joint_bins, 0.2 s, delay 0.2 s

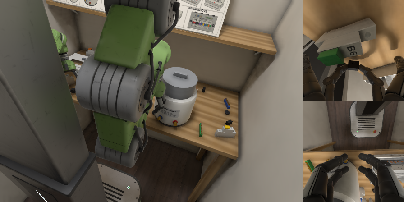R joints -4 -50 39 126 117 152 31, 248 -185 918, 0 0 -100, 0 100 0, 25, tips 19 -21 146, 18 20 147, -18 20 147, -18 -20 147. L joints 30 -30 63 53 134 142 -121, 313 286 810, -25 -34 -91, 80 -60 0, 126, tips 18 98 131, 18 -104 128, -18 -21 150, -18 21 150. Torso joints 770. Base. Camera -255 -330 1442, 70 20 -68, 35 -93 8

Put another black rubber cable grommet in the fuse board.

128 128 128 128 128 128 128 52 128 128 128 128 128 128 128 128 128 128 128 128 128 129 125 128 130 125 130 255 128 128 128 128 128 128 128 128 128 128 128 128 128 128 128 128
